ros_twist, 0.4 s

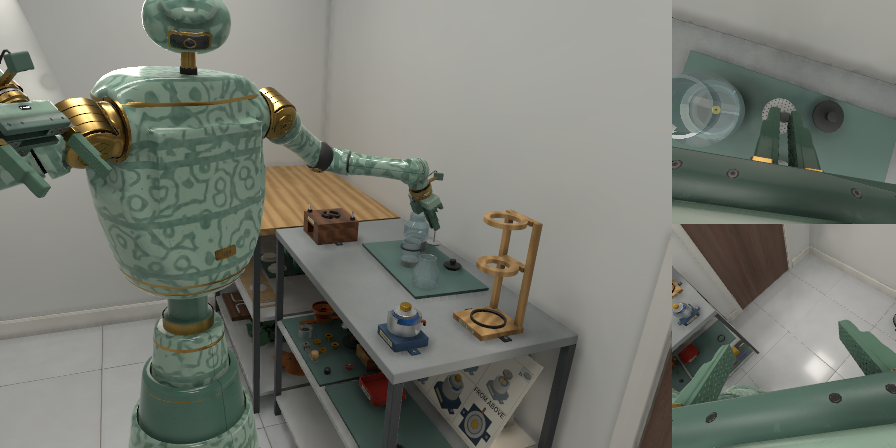R 278 -376 473, 71 28 -64, 40 -92 4, 110. L 289 734 125, 22 43 -88, 89 -46 1, 10. Base. Camera 978 -705 673, -57 75 -34, 79 62 5

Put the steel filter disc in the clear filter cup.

right_twist: {linear: {x: 0.000, y: 0.000, z: 0.000}, angular: {x: 0.00, y: 0.00, z: 0.00}}
right_gripper: {position: 0.110}
left_twist: {linear: {x: -0.094, y: -0.141, z: 0.130}, angular: {x: -0.01, y: 0.00, z: 0.07}}
left_gripper: {position: 0.000}
cmd_vel: {linear: {x: 0.000, y: 0.000}, angular: {z: 0.000}}
